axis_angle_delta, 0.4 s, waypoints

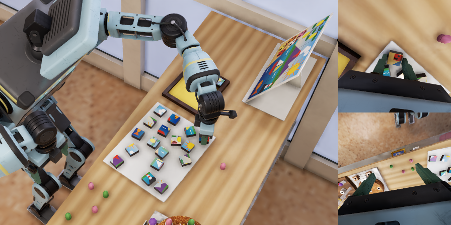R 357 -244 224, 0 0 -100, 0 100 0, 110. L 627 238 31, -1 0 -100, 46 -89 0, 41. Base. Camera 1023 -700 1579, -29 50 -81, 82 57 5

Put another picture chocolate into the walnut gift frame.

right position: 0.0 0.0 0.0
left position: 0.0 0.0 0.5; gripper: 3.1
base: 0.0 0.0 0.0
